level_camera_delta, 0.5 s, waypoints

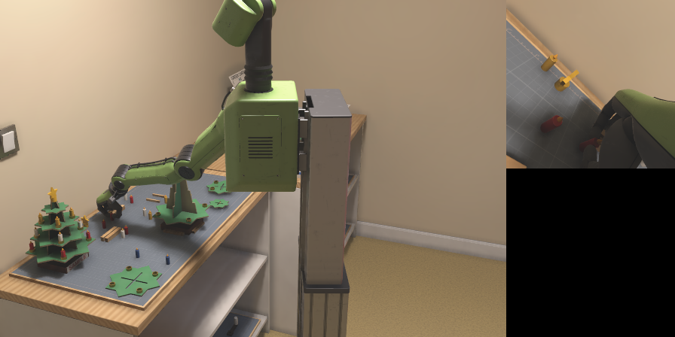R -516 927 1800, 12 97 23, -89 0 46, 1, tips 18 34 106, 19 57 108, 7 44 65, -10 42 58. Base. Camera 949, 0 38 92, 100 1 0

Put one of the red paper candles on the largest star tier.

R528470501502509500499t501503498i500497498m500500500r500499501 B500500500
